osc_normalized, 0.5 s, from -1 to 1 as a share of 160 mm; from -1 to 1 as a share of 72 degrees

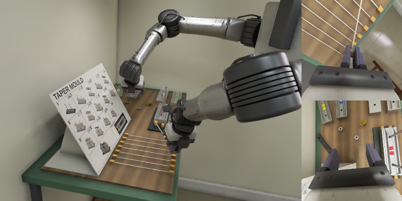R 499 -395 154, -21 -68 -71, -96 29 1, 72. L 407 1 87, 4 -34 -94, -99 -10 0, 11. Base. Camera 658 657 542, -21 -90 -38, -98 19 8

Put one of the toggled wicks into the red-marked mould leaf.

[0.179, -0.798, -0.230, -0.001, -0.004, 0.051, -0.53, -0.127, -0.680, 0.047, 0.002, 0.003, -0.274, 0.85, 0.000, 0.000, 0.000]
